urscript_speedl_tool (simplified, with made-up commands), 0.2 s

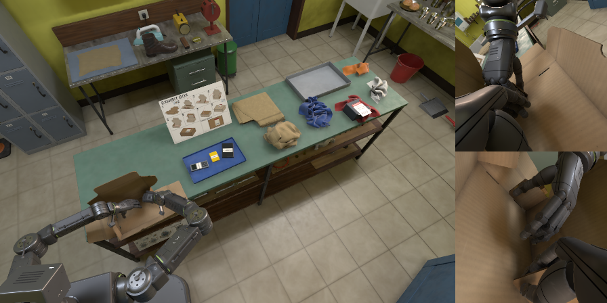R -461 1336 508, -16 94 29, -98 -18 5, 0, tips 12 33 102, 18 42 105, 3 44 104, -10 47 100, -23 49 91. L -543 1318 435, 0 100 1, -80 1 -60, 79, tips 14 8 103, 18 -89 104, 5 -79 107, -11 -90 102, -23 -88 85. Base. Camera 2177, -1 85 53, 100 1 0

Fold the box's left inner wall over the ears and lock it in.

right: speedl(in_tool([0.000, 0.000, 0.000, 0.00, 0.00, 0.00]), a=5)
right: rq_move(255)
right: set_thumb([0.000, 0.000, 0.000])
right: set_index([0.000, 0.000, 0.000])
right: set_middle([0.000, 0.000, 0.000])
right: set_ring([0.000, 0.000, 0.000])
right: set_little([0.000, 0.000, 0.000])
left: speedl(in_tool([0.005, 0.049, -0.189, -0.02, -0.01, -0.06]), a=5)
left: rq_move(0)
left: set_thumb([-0.004, 0.007, 0.000])
left: set_index([0.000, 0.000, 0.000])
left: set_middle([-0.006, -0.045, -0.004])
left: set_ring([0.000, 0.000, 0.000])
left: set_little([0.000, 0.000, 0.000])
set_base([0.000, 0.000, 0.00])
